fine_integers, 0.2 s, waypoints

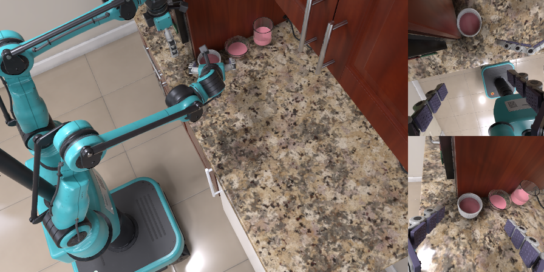R 671 139 1060, 30 70 -65, 92 -39 0, 116. L 555 235 1139, 0 0 -100, 0 -100 0, 116. Camera 396 -644 2202, 10 42 -90, 90 -43 -10
67110,13876,106028,-20841,-13752,-9626,11600,55457,23527,113892,31396,-18,-16,11600

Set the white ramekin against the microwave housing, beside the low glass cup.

67066,12116,108252,-20799,-13732,-9657,11600,55479,23543,113889,31410,-12,2,11600
